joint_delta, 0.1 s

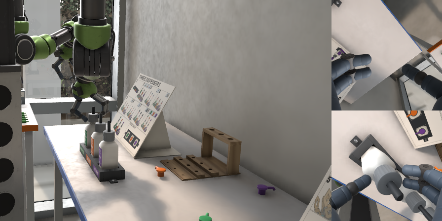R joints -56 1 92 18 -84 112, 309 100 131, 20 -27 -94, 51 -79 34, 46, tips 0 -32 129, 12 31 131, -12 31 130. L joints 18 -7 118 -42 -107 -102, 368 386 241, 0 0 -100, -34 94 0, 45, tips 0 32 130, 12 -31 131, -12 -31 131. Torso joints 816. Base. Camera -479 -1051 464, 69 69 -20, 71 -70 5

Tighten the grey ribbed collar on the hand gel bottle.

R482495507483382175501t500500500i500500500m500501500 L499500500500500500499t500500500i500500499m500500499 B500500500
